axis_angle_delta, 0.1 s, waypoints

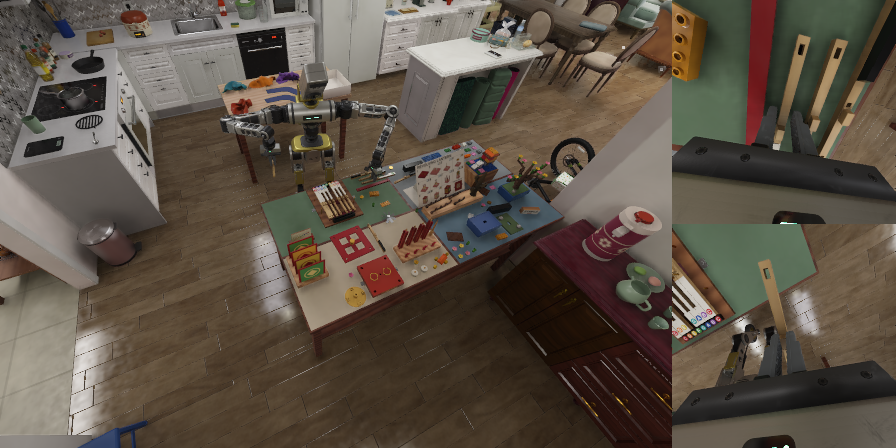R 350 -270 282, 0 0 -100, 0 -100 0, 8. L 308 394 21, 0 0 -100, -97 -22 -1, 21. Base. Camera 1677 -149 1407, -59 12 -80, 17 99 3

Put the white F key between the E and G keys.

right position: 0.0 0.0 0.0; rotation: 0.72 -0.40 0.56 0.2; gripper: 0.0
left position: 0.0 0.0 0.1; rotation: -0.52 0.13 0.84 0.3; gripper: 0.0
base: 0.0 0.0 -0.1
